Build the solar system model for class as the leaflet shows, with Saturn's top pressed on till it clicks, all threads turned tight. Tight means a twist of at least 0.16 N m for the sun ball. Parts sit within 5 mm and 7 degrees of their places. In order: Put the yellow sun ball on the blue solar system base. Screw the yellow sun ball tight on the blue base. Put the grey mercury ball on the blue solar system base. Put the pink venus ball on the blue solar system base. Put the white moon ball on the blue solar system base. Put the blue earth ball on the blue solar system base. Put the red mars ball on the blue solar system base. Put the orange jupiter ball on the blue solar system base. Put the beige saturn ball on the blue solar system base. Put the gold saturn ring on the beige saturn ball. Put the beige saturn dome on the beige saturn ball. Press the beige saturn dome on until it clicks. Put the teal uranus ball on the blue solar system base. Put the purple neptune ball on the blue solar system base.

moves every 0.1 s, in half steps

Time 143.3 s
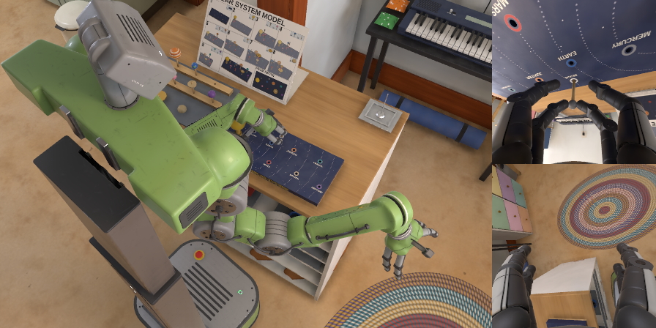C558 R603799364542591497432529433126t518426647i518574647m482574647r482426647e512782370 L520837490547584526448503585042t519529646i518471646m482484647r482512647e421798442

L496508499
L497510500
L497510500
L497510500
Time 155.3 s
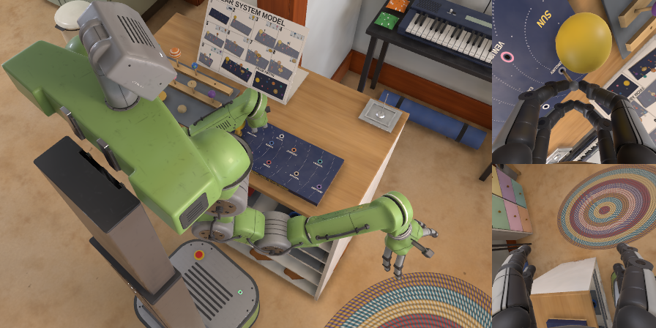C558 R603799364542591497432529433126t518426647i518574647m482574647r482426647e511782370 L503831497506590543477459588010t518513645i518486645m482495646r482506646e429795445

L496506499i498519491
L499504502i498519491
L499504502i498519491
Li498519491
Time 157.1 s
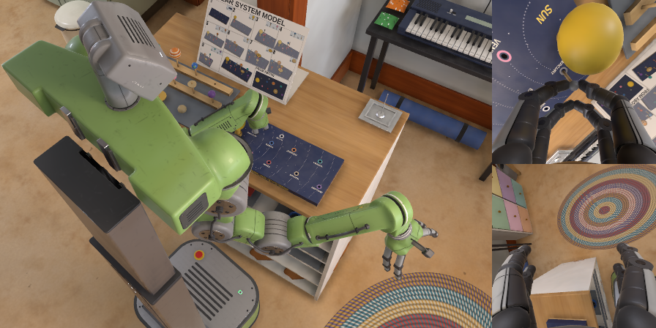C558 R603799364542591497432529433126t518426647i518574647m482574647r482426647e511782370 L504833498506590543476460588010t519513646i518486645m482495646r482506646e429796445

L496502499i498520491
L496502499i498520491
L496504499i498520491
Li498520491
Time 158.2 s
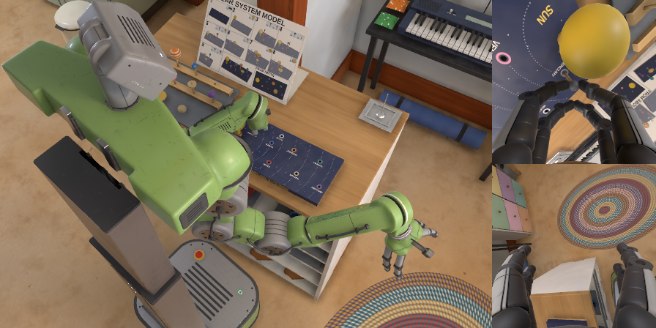C558 R603799364542591497432529433126t518426647i518574647m482574647r482426647e511782370 L503835498506590543476460588010t519513646i518486645m482495646r482506646e429796445

L497508500i498520491
L497510500i498520491
L497510500i499520491
L497508500t499486494i499520491
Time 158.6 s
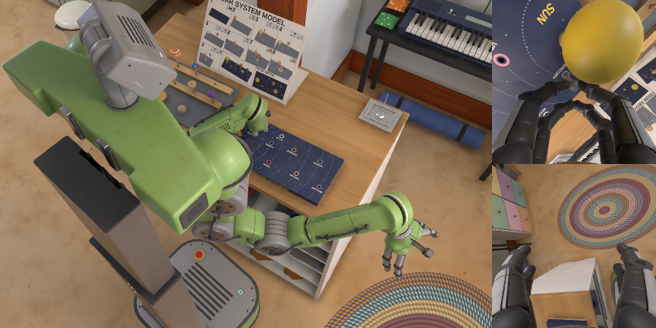C558 R603799364542591497432529433126t518426647i518574647m482574647r482426647e511782370 L503837498506590543476460588010t519513646i518486645m482495646r482506646e428796444

L498506499i499520491
Li499520492
Li499520491
Li499520491
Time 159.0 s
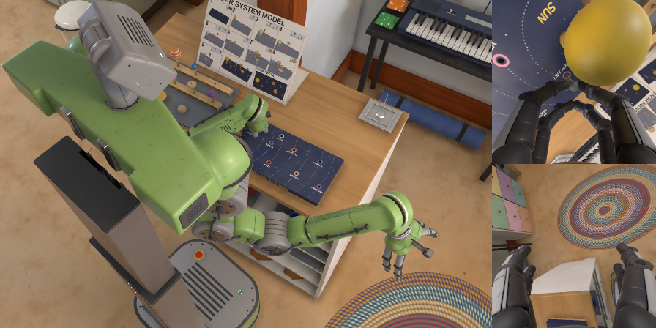C558 R603799364542591497432529433126t518426647i518574647m482574647r482426647e511782370 L503838498506590543476460588010t518512646i518486646m482495646r482506646e428797444

Li499520491
Lt500490496i499515494m500518491r500482492
Lt500497498i500505498m500506497r500494497
Lt500501500i500499500m500499500r500501500
Lt500501500m500499500
Lt500501500i500498500m500499500r500502500
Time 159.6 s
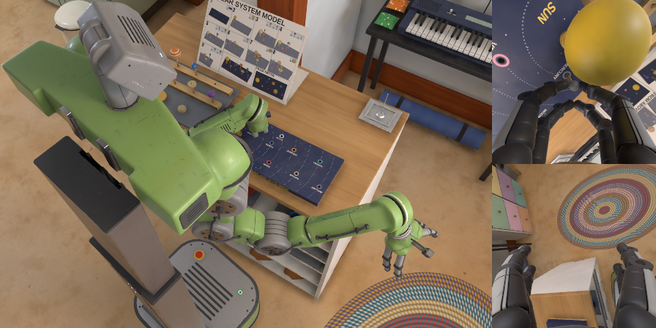C558 R603799364542591497432529433126t518426647i518574647m482574647r482426647e511782370 L503838498506590543476460588014t518514646i518484646m482493647r482507647e428797444

Lt500502500i500498500m500498500
Lt500506500i500494500m500493500r500507500
Lt500512501i500489501m500483500r500516500
Li500489501m500482500r500517500
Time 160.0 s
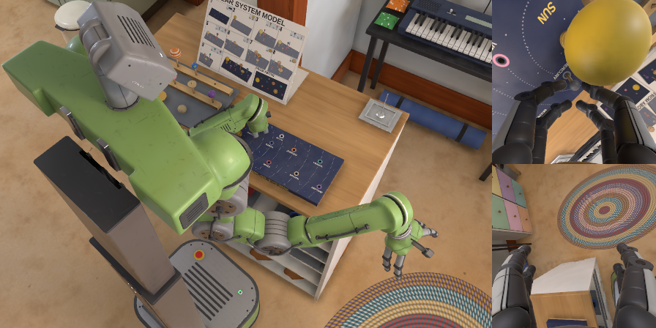C558 R603799364542591497432529433126t518426647i518574647m482574647r482426647e511782370 L503838498506590543476460588025t518521646i518479646m482487647r482514647e428797444

Lt500506500i500493500
Li500499500
Li500501500
hold
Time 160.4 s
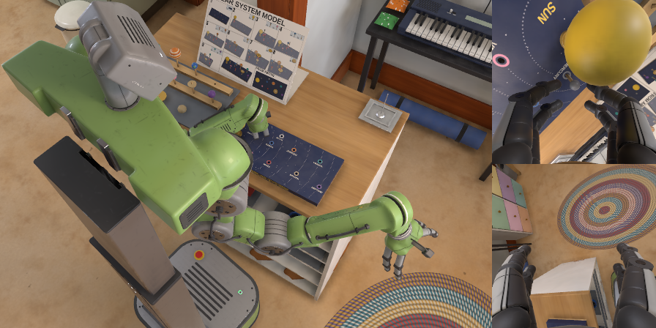C558 R603799364542591497432529433126t518426647i518574647m482574647r482426647e511782370 L503838498506590543476460588037t518526646i518474647m482473647r482526647e428797444

hold
L497498500
hold
L497496500
L497488495
L496478492500502500500
L499464502501500498500
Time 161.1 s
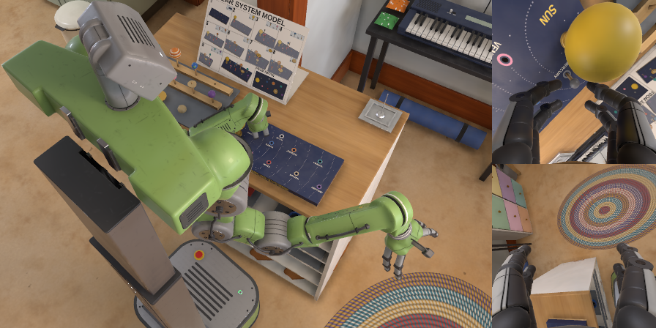C558 R603799364542591497432529433126t518426647i518574647m482574647r482426647e511782370 L503836497507590543477460589037t518526646i518474647m482473647r482526647e428796444

L500452518500494497500
L494444547500486494500
L486444572499480489500
L469448586499474486500
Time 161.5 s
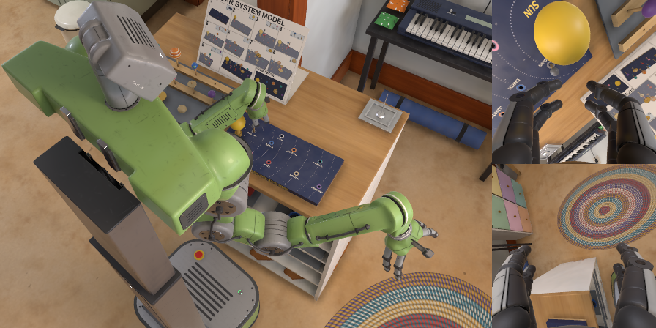C558 R603799364542591497432529433126t518426647i518574647m482574647r482426647e511782370 L502825505507590543468461586037t518526646i518474647m482473647r482526647e432794448

L452452585499470486500
L434460578499468486500
L425466570500468484500
L419476562500468484500
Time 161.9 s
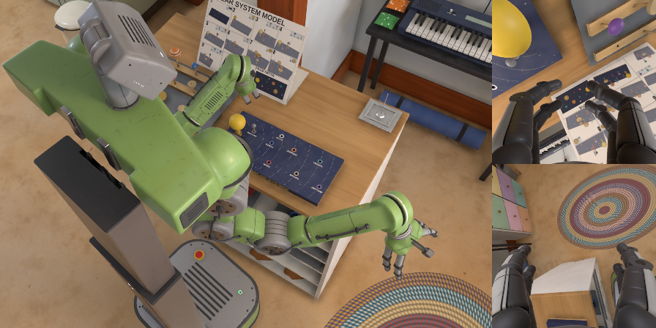C558 R603799364542591497432529433126t518426647i518574647m482574647r482426647e511782370 L493817520507590543448466579037t518526646i518474647m482473647r482526647e430793453

L415482557500468484500
L414488553500468484500
L412492549499468483500
L410496545499468483500
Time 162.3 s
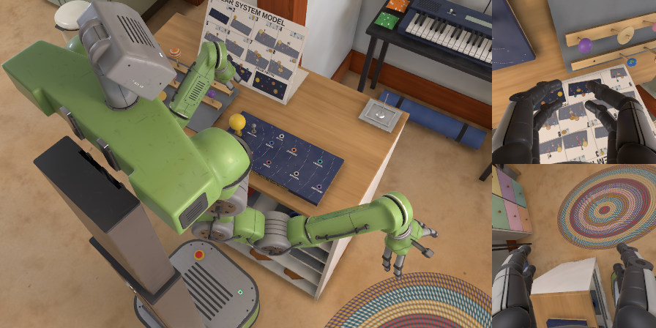C558 R603799364542591497432529433126t518426647i518574647m482574647r482426647e511782370 L475814532508589545428474565037t518527646i518474647m482473647r482526647e424794454

L408500540499468483500
L405502538500468484500
L404504537500468484500
L402508535500468484500
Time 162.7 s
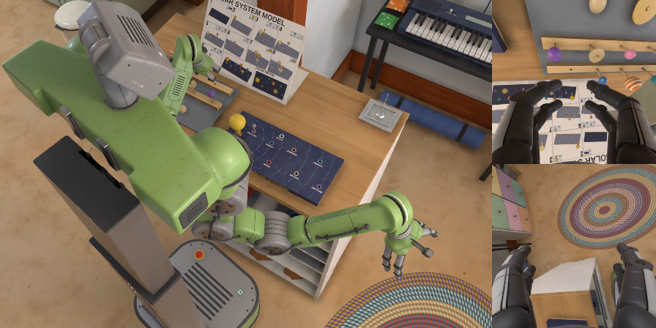C558 R603799364542591497432529433126t518426647i518574647m482574647r482426647e511782370 L454814542509588546411486544037t518527646i518474647m482473647r482526647e418796453

L401512534499468486500
L401518534499468486500
L401522534500468487500
L406530531501470490500
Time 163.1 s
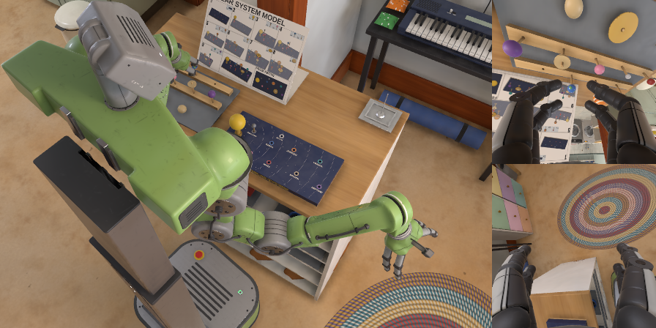C558 R603799364542591497432529433126t518426647i518574647m482574647r482426647e511782370 L436817548509588547403496526037t518527646i518474647m482473647r482526647e413797452

L417536530500476494500
L448540524500484497500
L476536519
L494524510
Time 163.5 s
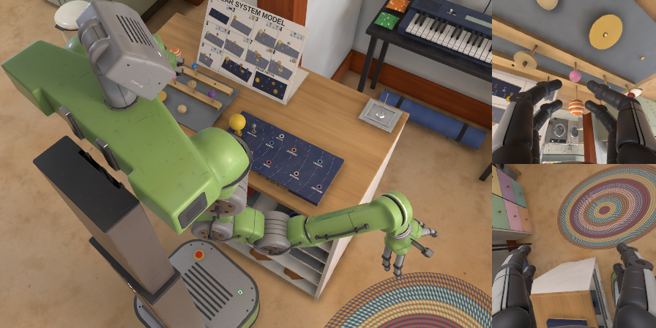C558 R603799364542591497432529433126t518426647i518574647m482574647r482426647e511782370 L422826554506588547401501511037t518527646i518474647m482473647r482526647e411798453

L497510503
hold
hold
L498500499
hold
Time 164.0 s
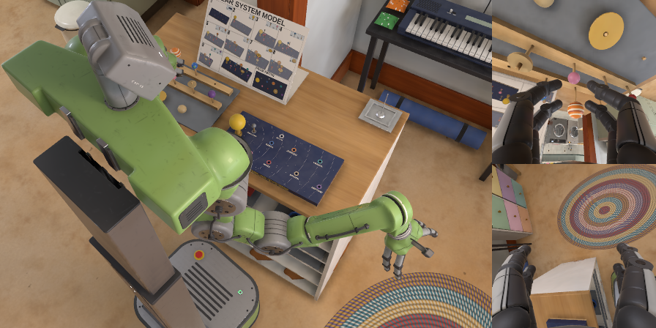C558 R603799364542591497432529433126t518426647i518574647m482574647r482426647e511782370 L421827555505588548401500511037t518527646i518474647m482473647r482526647e411798453

hold
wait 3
L500498497
hold
hold
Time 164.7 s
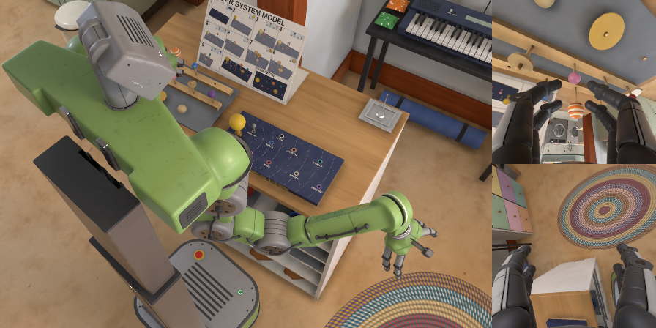C558 R603799364542591497432529433126t518426647i518574647m482574647r482426647e511782370 L422827555505588548401500511037t518527646i518474647m482473647r482526647e411798453

hold
L501516508i500499500r500501500
L500532518
L502534520
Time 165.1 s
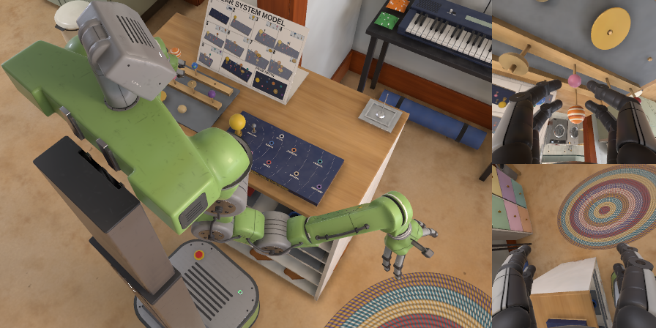C558 R603799364542591497432529433126t518426647i518574647m482574647r482426647e511782370 L422831557505588547401500511037t518527646i518473647m482473647r482527647e411798454

L500528516
L499518510
L499510504
hold
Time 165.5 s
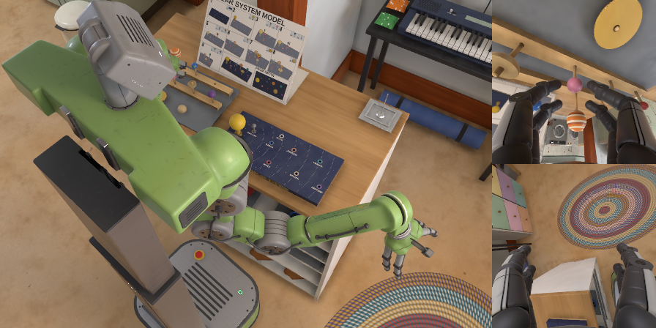C558 R603799364542591497432529433126t518426647i518574647m482574647r482426647e511782370 L422835560505588548401500511037t518527646i518473647m482473647r482527647e412798455

L498500499
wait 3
Lt500496501i500505500m500506500r500495500
hold
Lt500495500i500505500m500506500r500495500
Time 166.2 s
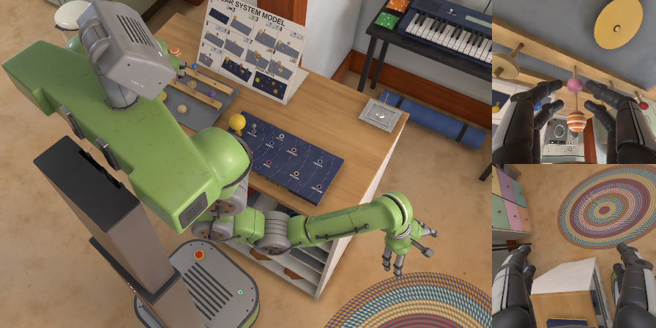C558 R603799364542591497432529433126t518426647i518574647m482574647r482426647e511782370 L422835560505588548401500511032t518524647i518476647m482477647r482524647e412798455

Lt500494500i500505500m500506500r500495500
Lt500494500i500505500m500506500r500495500
Lt500494500i500505500m500506500r500495500
Lt500494500i500505500m500506500r500495500
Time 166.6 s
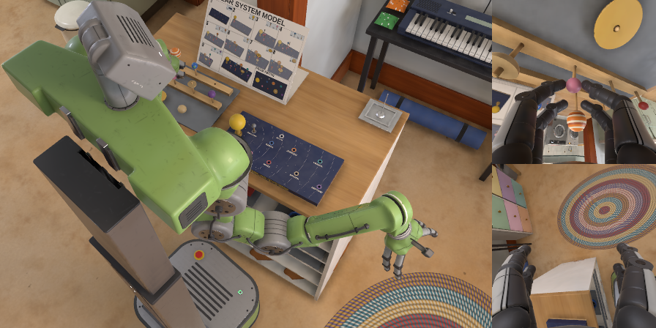C558 R603799364542591497432529433126t518426647i518574647m482574647r482426647e511782370 L422835560505588548401500511021t518518647i518480647m482484647r482519647e412798455

Lt500499500i500500499m500506500r500495500
Lt500500499m500506500r500495500
Li500501499m500506500r500495500
Li500501500m500506500r500495500
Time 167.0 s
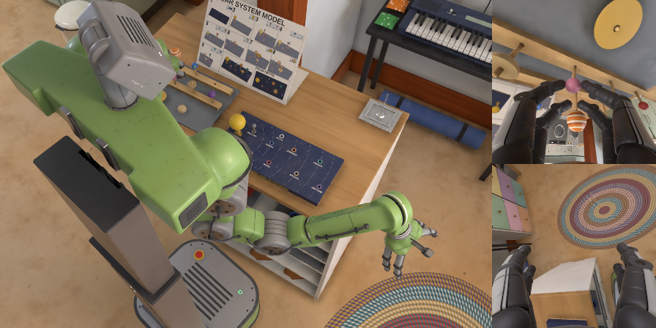C558 R603799364542591497432529433126t518426647i518574647m482574647r482426647e511782370 L422835560505588548401500511022t518518647i518479647m482490647r482513647e412798455

Lm500506500r500495500
Lr500495500
Lr500494500
Lt500495498i500507497m500507496r500494497
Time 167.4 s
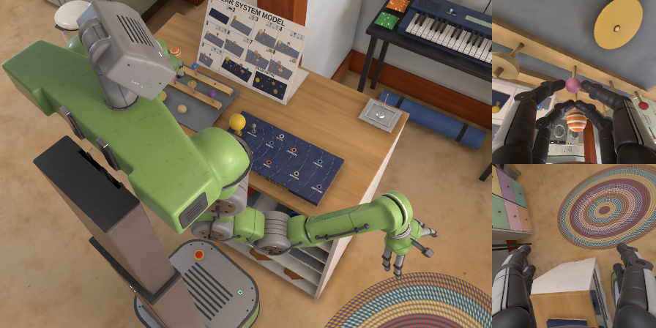C558 R603799364542591497432529433126t518426647i518574647m482574647r482426647e511782370 L422835560505588548401500511022t518518647i518479647m482495648r482508647e412798455

Lt500487495i500520492m500519489r500482490
Lt500479491i500530486m500530481r500473483
Lt500478489i500532485m500531479r500470481
Lt500478489i500531485
